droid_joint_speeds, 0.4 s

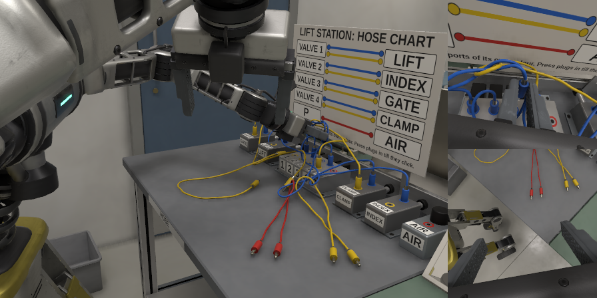R joints 134 68 -100 111 133 -85 -24, 358 -206 318, 10 51 -85, 96 -28 -5, 100. L joints 92 48 -107 94 19 -53 -88, 656 275 124, 90 15 -41, 17 -99 0, 12. Torso joints 386. Base. Camera 287 -673 431, 12 94 -33, 99 -12 0

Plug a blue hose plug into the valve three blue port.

[0.00, 0.00, 0.00, 0.00, 0.00, 0.00, 0.00, 0.09, -0.14, -0.04, 0.00, -0.08, -0.16, 0.04, 0.12, 1.00, 0.000, 0.000, 0.000, 0.000]
